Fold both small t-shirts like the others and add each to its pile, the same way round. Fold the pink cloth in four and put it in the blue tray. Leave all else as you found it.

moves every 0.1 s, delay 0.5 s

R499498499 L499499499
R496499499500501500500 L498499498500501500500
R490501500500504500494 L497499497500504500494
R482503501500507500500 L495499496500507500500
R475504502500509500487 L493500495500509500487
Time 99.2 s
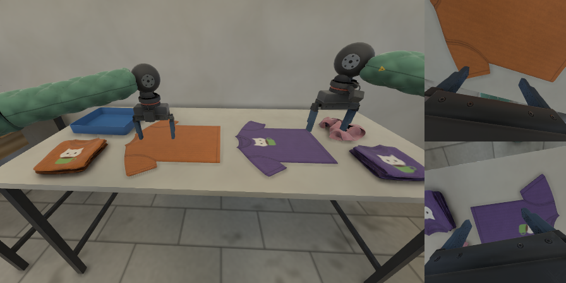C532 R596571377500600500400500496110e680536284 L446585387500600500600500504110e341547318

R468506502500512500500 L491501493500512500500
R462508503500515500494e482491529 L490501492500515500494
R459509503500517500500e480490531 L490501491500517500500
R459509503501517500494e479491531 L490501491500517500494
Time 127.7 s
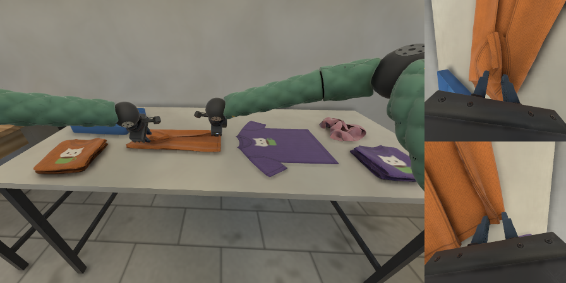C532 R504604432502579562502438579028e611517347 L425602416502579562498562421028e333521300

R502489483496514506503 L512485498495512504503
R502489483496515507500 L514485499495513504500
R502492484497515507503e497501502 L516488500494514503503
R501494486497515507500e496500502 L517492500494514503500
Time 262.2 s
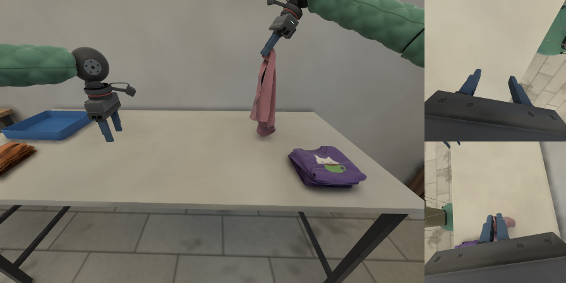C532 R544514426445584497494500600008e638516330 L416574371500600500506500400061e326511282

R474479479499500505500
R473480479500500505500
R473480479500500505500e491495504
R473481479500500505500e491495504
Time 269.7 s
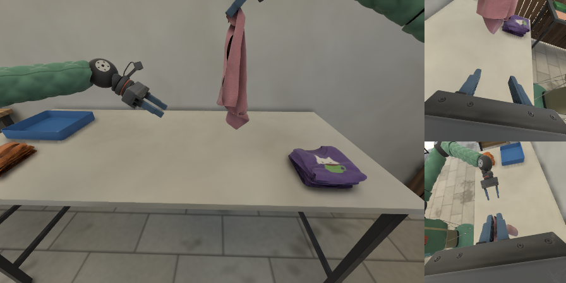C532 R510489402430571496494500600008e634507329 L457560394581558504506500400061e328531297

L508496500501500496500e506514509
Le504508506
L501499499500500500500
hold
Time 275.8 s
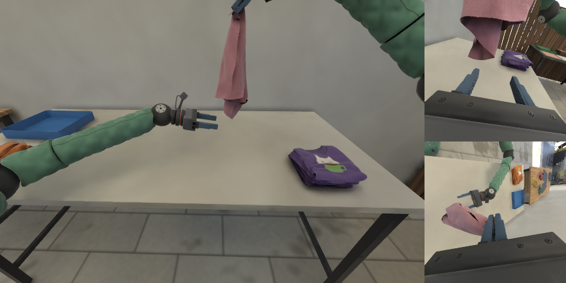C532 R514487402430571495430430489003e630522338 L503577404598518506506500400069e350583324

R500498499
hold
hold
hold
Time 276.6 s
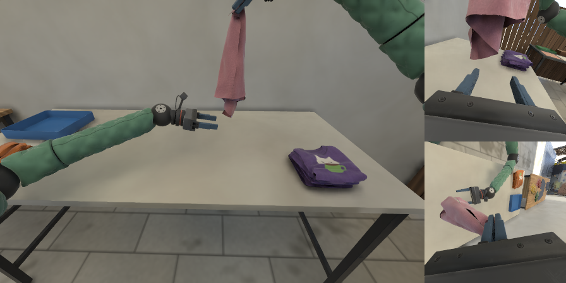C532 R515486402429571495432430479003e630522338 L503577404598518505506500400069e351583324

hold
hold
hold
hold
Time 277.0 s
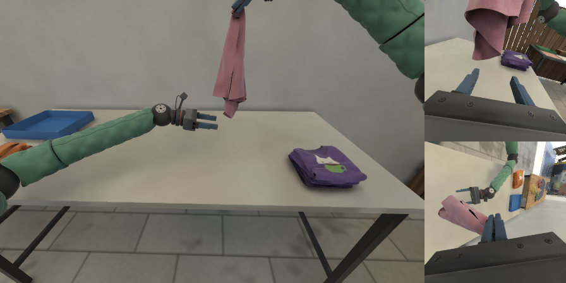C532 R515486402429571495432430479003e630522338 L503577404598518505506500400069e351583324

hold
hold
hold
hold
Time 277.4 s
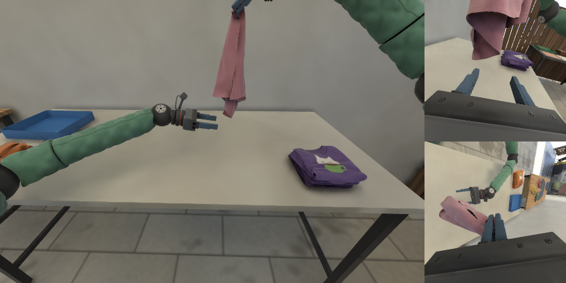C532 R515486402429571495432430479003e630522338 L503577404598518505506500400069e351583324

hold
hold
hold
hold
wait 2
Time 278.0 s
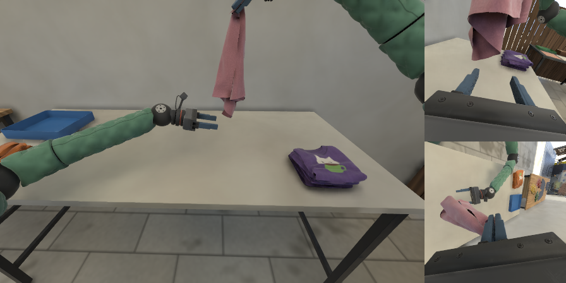C532 R515486402429571495432430479003e630522338 L503577404598518505506500400069e350583324

hold
hold
hold
hold
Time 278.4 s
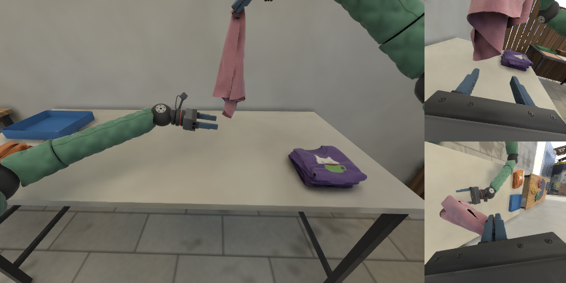C532 R515486402429571495432430479003e630522338 L503577404598518505506500400069e350583324

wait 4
L500497502
L501497505501500499495
L501496508
L501495512500500499488e511504508
L501493516
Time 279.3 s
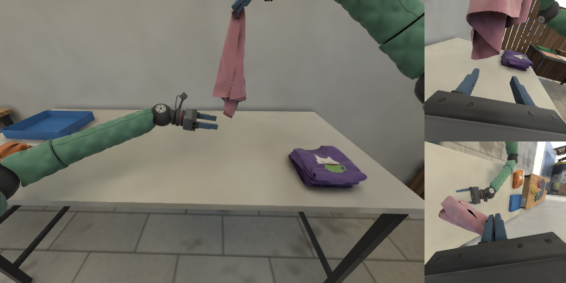C532 R515486402429571495432430479003e630522338 L503577404598518505506500400069e351583324

L501493518500499499496
L501494516
L501495513500500499497
L500495509
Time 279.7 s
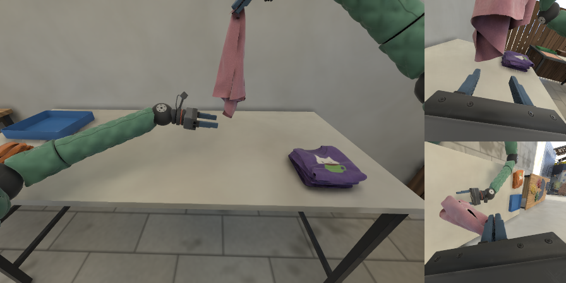C532 R515486402429571495432430479003e630522338 L504576407598517505505500400057e353584326

L500496507500500499500
R499498498
hold
hold
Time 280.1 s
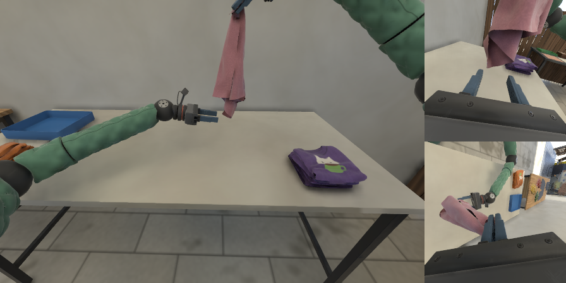C532 R515487402429571495432430479003e630522338 L504575415599515506506500400050e357585329

hold
hold
hold
hold
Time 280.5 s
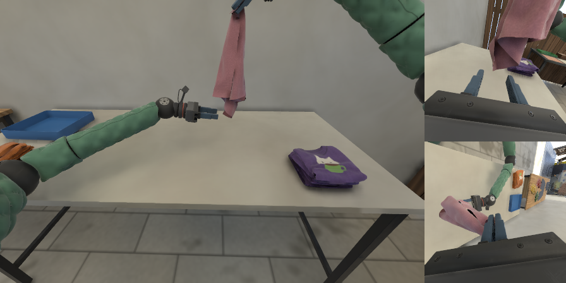C532 R514486402429571495432430479003e630522338 L504574418599514506506500400050e358586330

hold
L502498499501500500497
L505498499501500500493e507501505
L508499500
L511499500500500500493
L514499500
L516498501500500500495
L515498501
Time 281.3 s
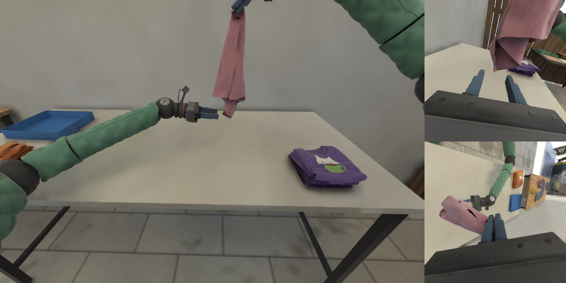C532 R514486402429571495432430479003e630522338 L505574418599514506506500400043e358586330

L512499500500499500497e513503508
L509499499e510502506
L506499499e509503505
L503499499e508505504
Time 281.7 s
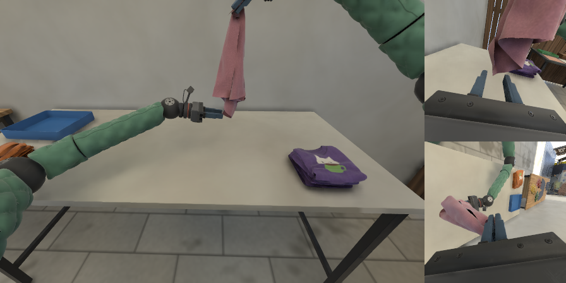C532 R514486402429571495432430479003e630522338 L511574418599514505506500400031e363585333

Le506505503
hold
L499498499500500500492
hold
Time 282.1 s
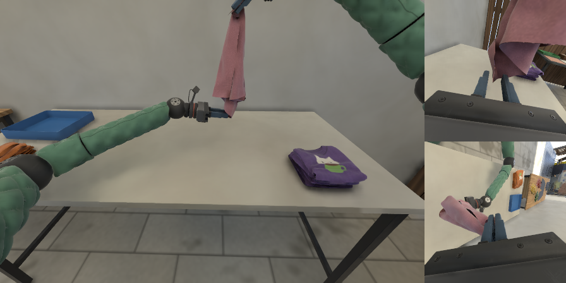C532 R514486402429571495432430479003e630522338 L515574419599514506506500400028e365584335

hold
hold
hold
hold
L500498499500500500492
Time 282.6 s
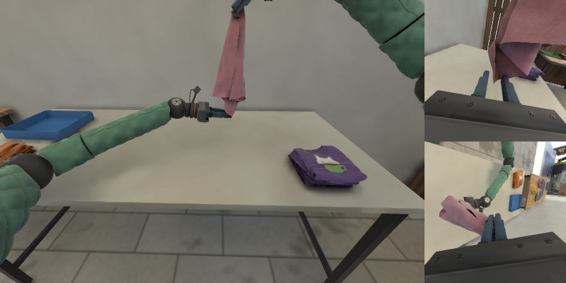C532 R514486402429571495432430479003e630522338 L516574419599514506506500400028e365584335

hold
L499498499500500500488
L499499499
hold
hold
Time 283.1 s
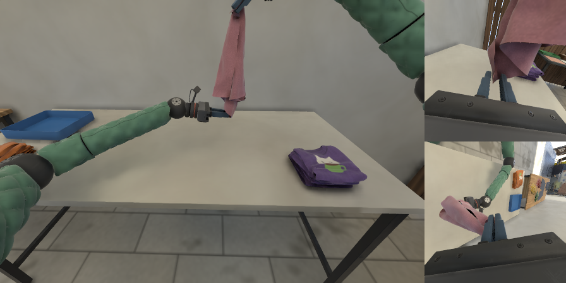C532 R514486402429571495432430479003e630522338 L516574419599514506506500400012e365584335

hold
hold
hold
hold
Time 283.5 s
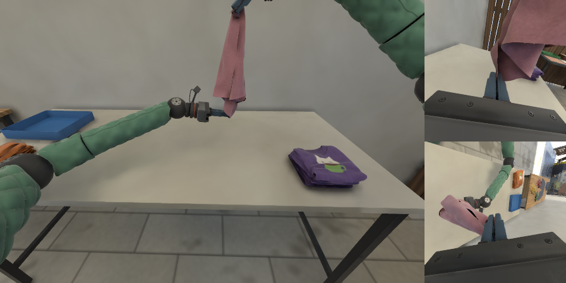C532 R514486402429571495432430479003e630522338 L516574419599514506506500400002e365584335

hold
R504500499498501500500 L494497498
R509501499496503501500 L488495497500500501500
R514503499494504501500 L483493496500500503500e492493496
R518505499491505501500 L478491496500500504500e489488495
R524509500488507502500 L472487496500500505500e485486492
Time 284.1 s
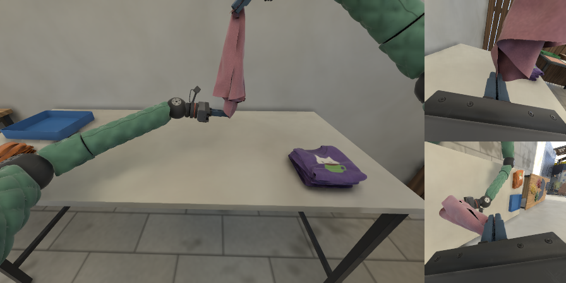C532 R514486402429571495432430479003e630522338 L516574419599514506506500400002e365584335

R527512501487508503500 L468484494500501505500e484485491
R526512501486508502500 L469481494500501505500e485484491
R525514500485509502500 L470479494500500506500e486483491
R522515500486509502500 L472477494500500506500e489481493
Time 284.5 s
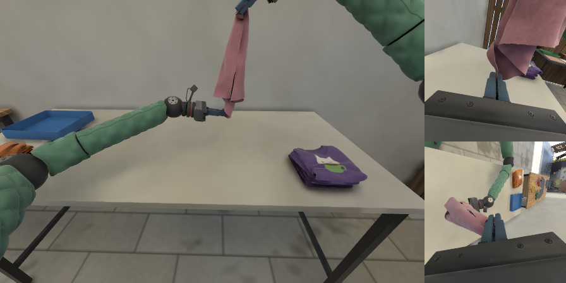C532 R519488402428570494431428487003e634524336 L510573418598517506506500400002e360580332

R520516499486508502500 L475477494499500506500e491481494
R517517499486508502500 L478476494499500506500e492480495
R515518500486509503500e510518495 L480475494500500506500e495479496
R513519501486509503500e510517495 L482472494500500506500e496479498
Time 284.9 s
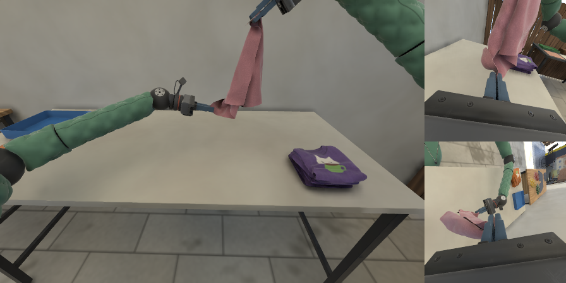C532 R531494403425565489434426511003e643530331 L497566416597525506506500400002e351571327

R512517500486508502500e510513494 L483467494500500506500e500476498
R511523500486508502500e509516494 L484468493500500506500e500478500
R510521500487508502500 L485466494500501506500e502477500
R509524501487508502500 L486465494499500506500
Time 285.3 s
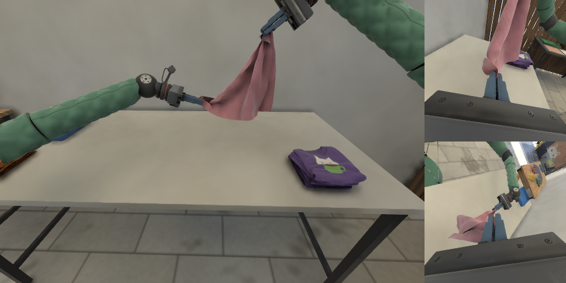C532 R539501403421560485440429535003e650536327 L486555414594533506506500400002e346560323

R508523500487508502500 L488465494499500506500
R506523500486508502500 L490463494500500507500
R506523500486508502500e508512493 L491464494500500507500e508474503
R504524501486509503500 L493464494500500506500e509475504
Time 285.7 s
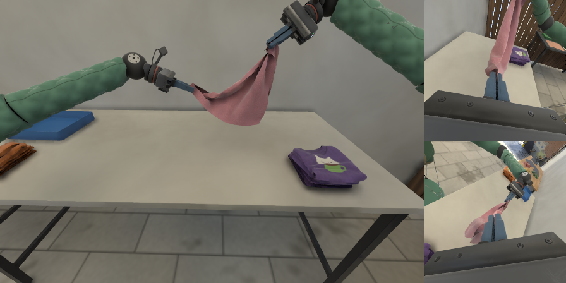C532 R545511404417553484448436557003e656543322 L479543412591542506506500400002e343549320

R501522500486509503500 L497466494500500506500e512477506
R497525500486509502500 L498465494500500506500e514477507
R494525500486508502500 L499466494499500506500e515477507
R490523500486508502500 L500467494499500506500e516477507
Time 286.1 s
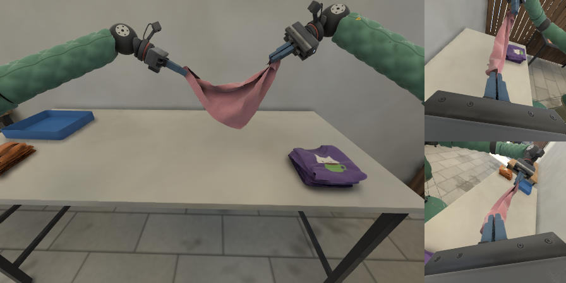C532 R548520404414548484457447573003e660547318 L475529410587550505506500400002e344541319

R486524499486509502500 L502467495500500506500e518478508
R482523499486509502500 L503468495500500506500e519478508
R480520499486508502500 L504471495500500506500e519478507
R479519499488508502500 L504474496500500505500
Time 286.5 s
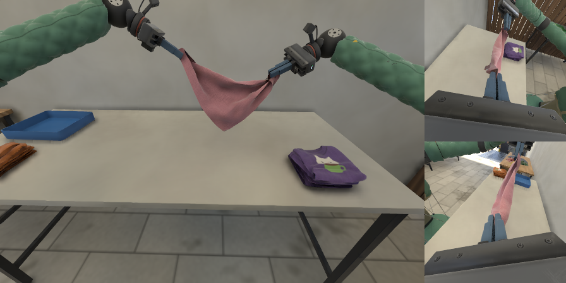C532 R548532405410541486470463588003e664552314 L473515408582558505506500400002e347529319

R481515498490507502500 L504480496500500504500
R485510498493505501500 L504485497500500503500
R489506499495503501527 L503489498500500502500
R493503499 L501493498
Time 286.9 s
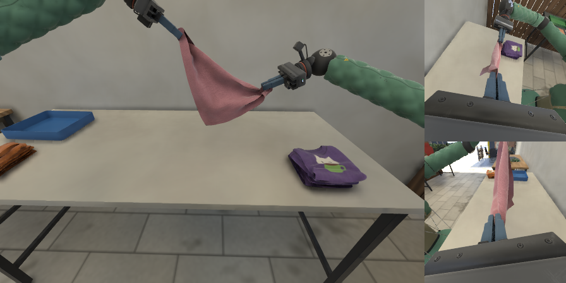C532 R543543405407535490483482597003e666556312 L474501406576565504506500400002e352518321

hold
hold
R499498499500500500520
hold
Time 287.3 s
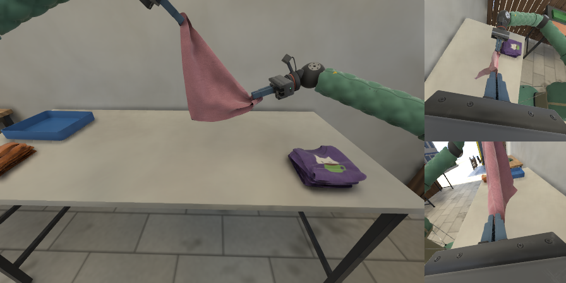C532 R535551405405531494493499600003e665559312 L477492405571570504506500400002e358509322

hold
hold
hold
R500499499 L499495499
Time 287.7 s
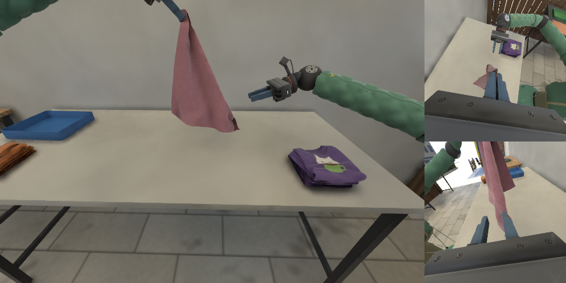C532 R534552405405531494494500600030e665559312 L477491405571571504506500400002e359509322

R501500499 L500492499
R502501499 L501488498
R503501499 L501485498e510493504
R504502499 L501482499
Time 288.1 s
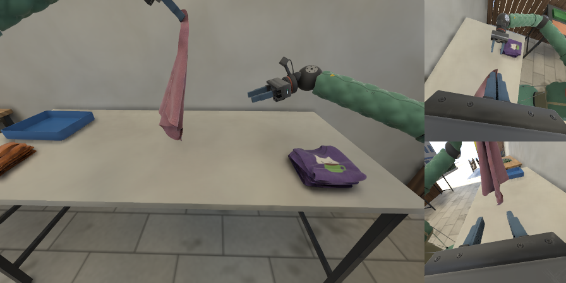C532 R534552405405530494494500600050e665559312 L477491405571571504506500400002e359509322

R504504499 L501478499
R505504499 L502477498
R505504499 L502478499
R504503499 L501481499
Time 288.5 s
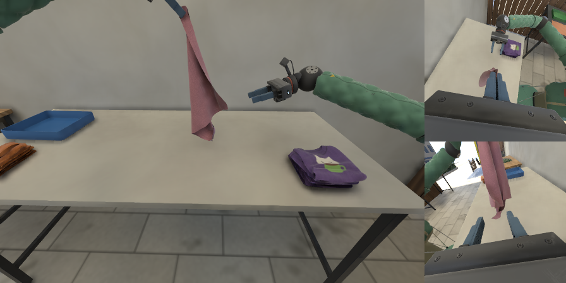C532 R535552405405530494494500600050e666559312 L477489405571571504506500400002e360508322

R502502499 L500484498e511492504
R501501499 L500487498e510493504
R501501498 L499489498
hold
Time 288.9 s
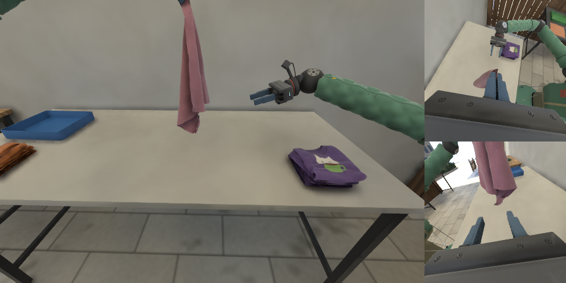C532 R537554406405530494494500600050e667561311 L479479405571571504506500400002e365502323

L499498499
hold
hold
R499498499
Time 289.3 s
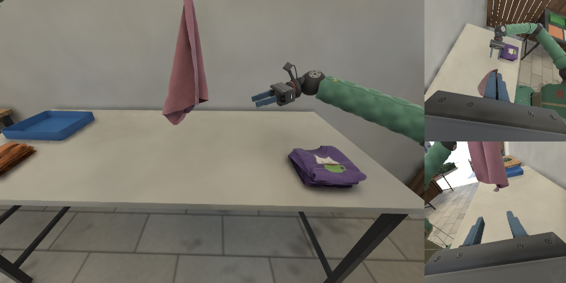C532 R539556406405530494494500600050e667561310 L479473405571571504506500400002e367499323

hold
hold
R498498500 L498498498
hold
